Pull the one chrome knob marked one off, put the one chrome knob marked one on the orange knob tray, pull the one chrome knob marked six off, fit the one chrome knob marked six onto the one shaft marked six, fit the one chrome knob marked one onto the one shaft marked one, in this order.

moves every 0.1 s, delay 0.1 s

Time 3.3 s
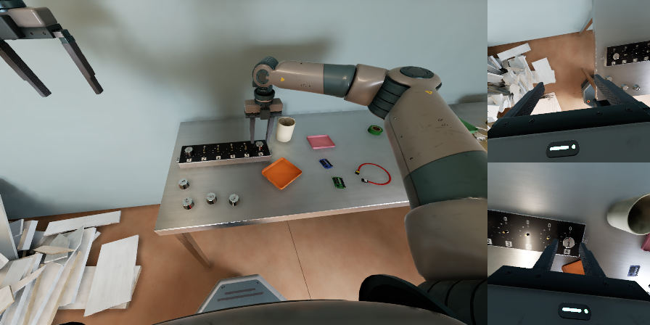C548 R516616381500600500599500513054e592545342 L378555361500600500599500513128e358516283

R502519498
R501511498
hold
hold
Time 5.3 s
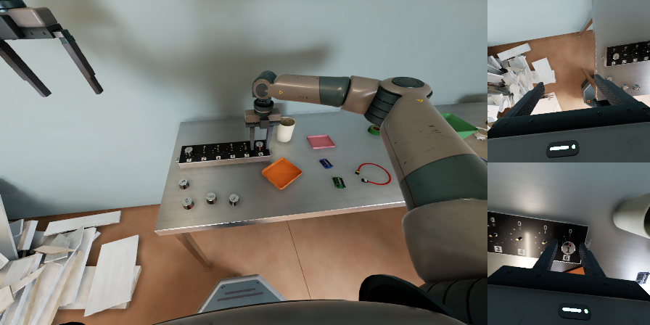C548 R516624381500600500599500513042e592551342 L378555361500600500599500513128e358516283

R501499499500500500490
R501499499501500500490
R501499499501500500490
hold
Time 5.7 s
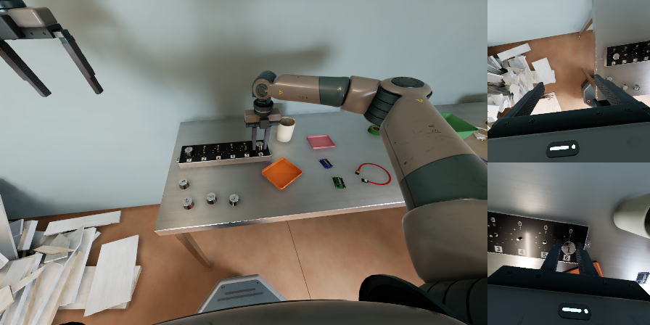C548 R516624381500600500599500513036e592551342 L378555361500600500599500513128e358516283

R501499499500500500500
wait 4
R501497499
R501496499
R501495499
hold
hold
R501495499500505500500
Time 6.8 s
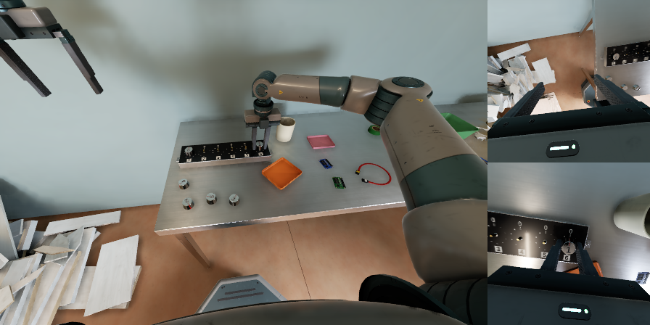C549 R516624381500600500599500513036e592550342 L378555361500600500599500513128e358516283

R501495499500514500500
R501495499500509500500
R501495499500489500500
R501495499501478500500
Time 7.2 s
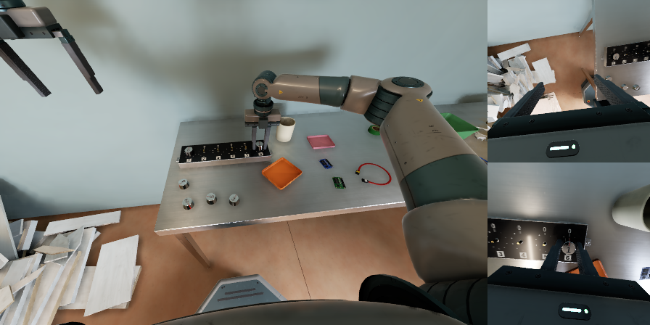C549 R516624381500600500600500503036e592550342 L378555361500600500599500513128e358516283

R501495499501494500500
R501495499501516500500
R501496499500511500500
R501496499500488500500
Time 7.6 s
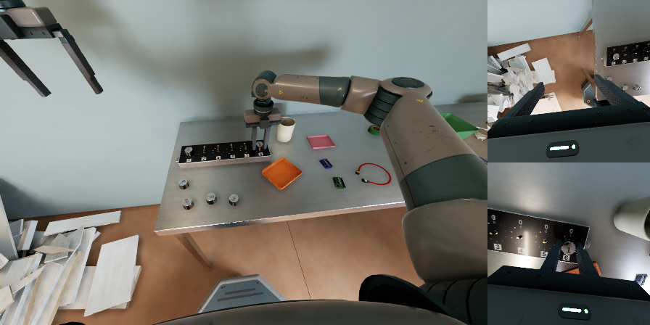C549 R516624381500600500600500508036e592551342 L378555361500600500599500513128e358516283

R501496499500484500500
R501496499500504500500
R501496499500518500500
R501496499500503500500
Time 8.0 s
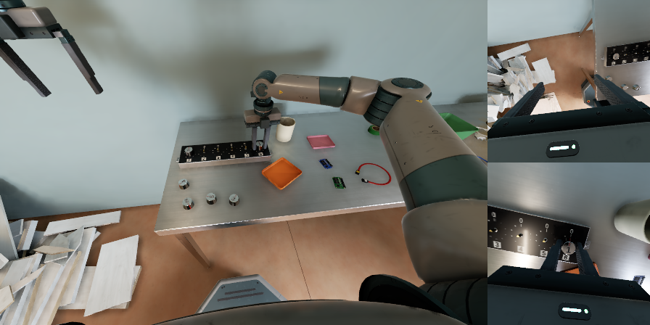C549 R516624381500600500599500517036e592551342 L378555361500600500599500513128e358516283

R501496499501483500500
R501496499501491500500
R501496499500514500500
R501496499500514500500
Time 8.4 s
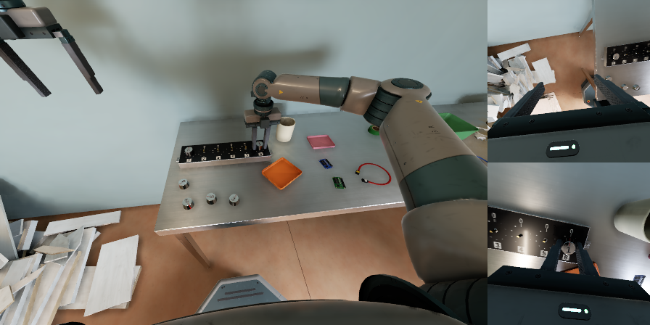C549 R516624381500600500598500519036e592551342 L378555361500600500599500513128e358516283

R501495499500493500500
R501496499500483500500
R501495499500500500500
R501496499500517500500
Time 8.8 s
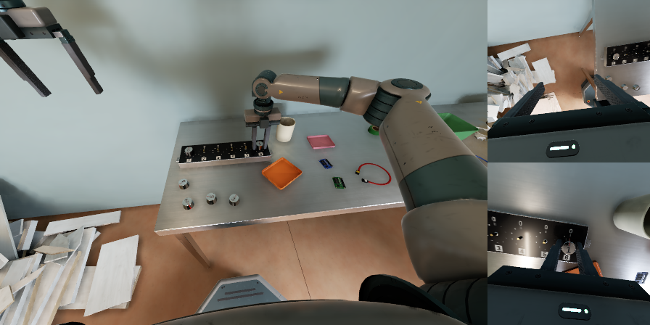C549 R516624381500600500599500517036e592552342 L378555361500600500599500513128e358516283

R501496499501507500500
R501495499501485500500
R501496499501487500500
R501496499500509500500
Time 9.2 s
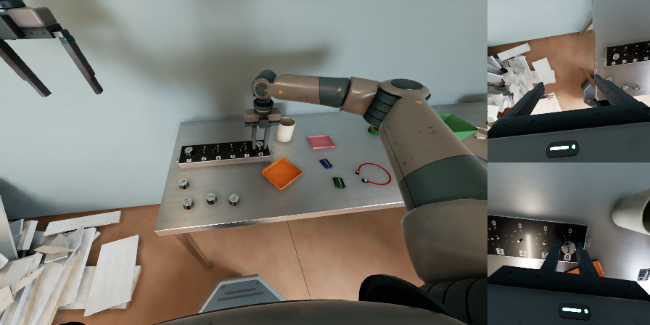C549 R516624381500600500599500512036e592552342 L378555361500600500599500513128e358516283

hold
R501495499500498500500
R501496499500482500500
R501496499500495500500
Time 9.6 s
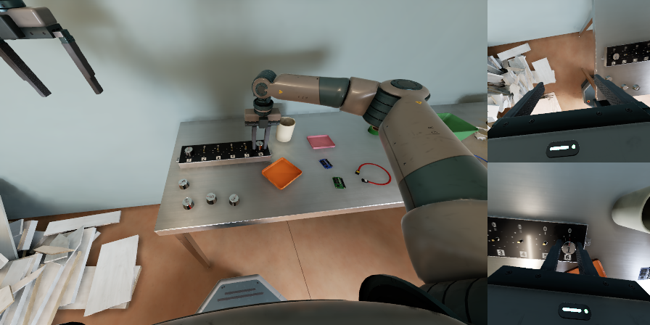C549 R516623381500600500600500508036e592552342 L378555361500600500599500513128e358516283

R501496499500517500500
R501496499501511500500
R501496499501488500500
R501495499500484500500
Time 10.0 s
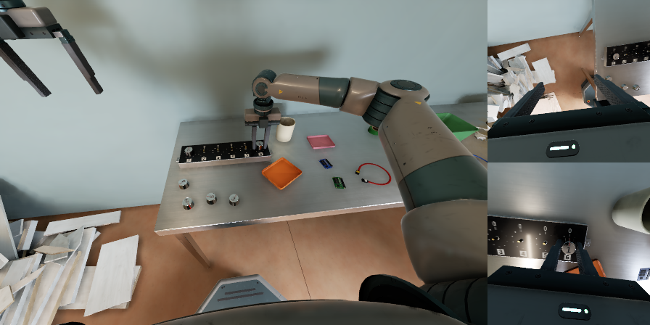C549 R516623381500600500600500506036e592552342 L378555361500600500599500513128e358516283

R501496499500505500500
R501496499500518500500
R501496499501503500500
R501496499500483500500
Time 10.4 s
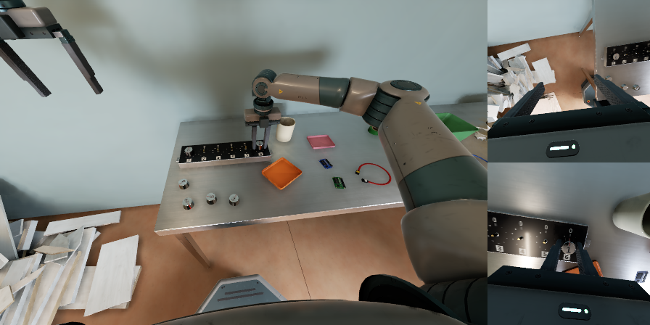C549 R516623381500600500600500506036e592552342 L378555361500600500599500513128e358516283

R501496499500491500500
R501497499500514500500
R501496499500514500500
R501496499500493500500
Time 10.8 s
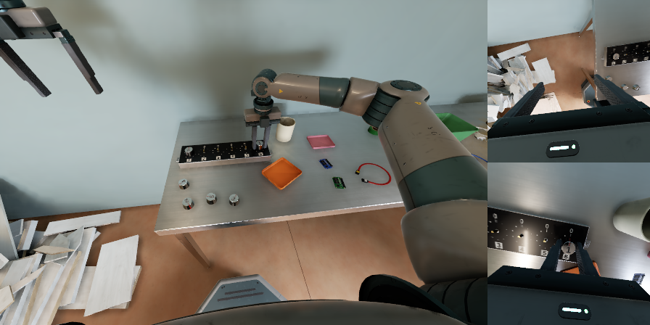C549 R516623381500600500599500513036e592552342 L378555361500600500599500513128e358516283

R501496499500482500500
R501496499501499500500
R501497499501517500500
R501496499500507500500
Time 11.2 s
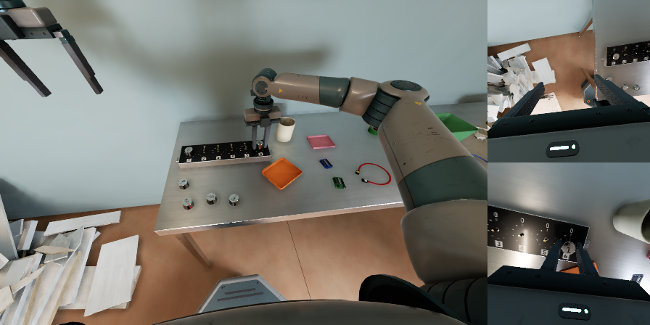C549 R516622381500600500598500518036e592552342 L378555361500600500599500513128e358516283

R501496499500485500500
R501496499500482500500
R501497499500497500500
R501498499500508500500
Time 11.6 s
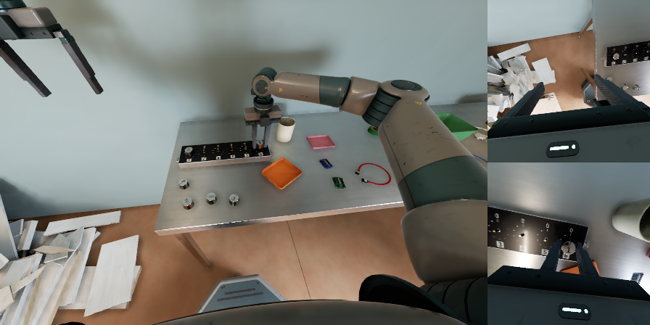C548 R516622381500600500598500521036e592552342 L378555361500600500599500513128e358516283

hold
R501499498500504500500
hold
hold
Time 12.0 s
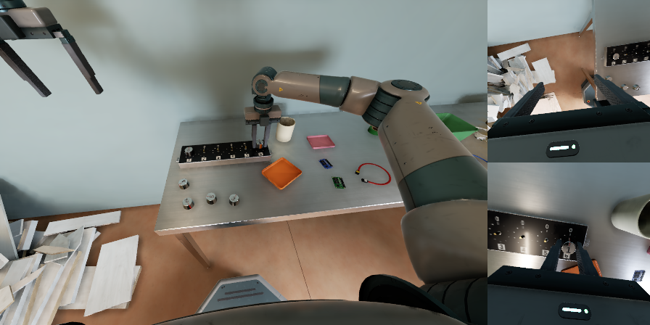C548 R516621381500600500599500513036e592552342 L378555361500600500599500513128e358516283

R501499499
R501497499
R501491499
R503484496
R510477487
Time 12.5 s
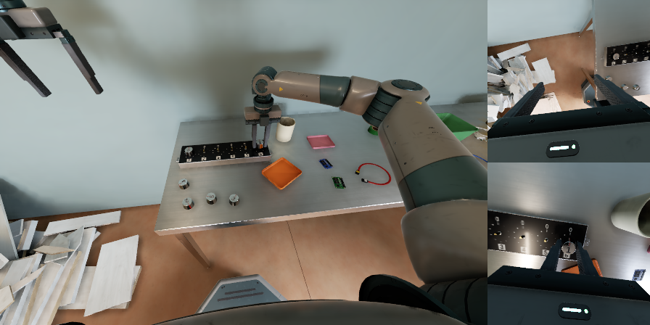C549 R516621381500600500599500513036e592552342 L378555361500600500599500513128e358516283

R519476475
R530482460
R538491450
R542498444
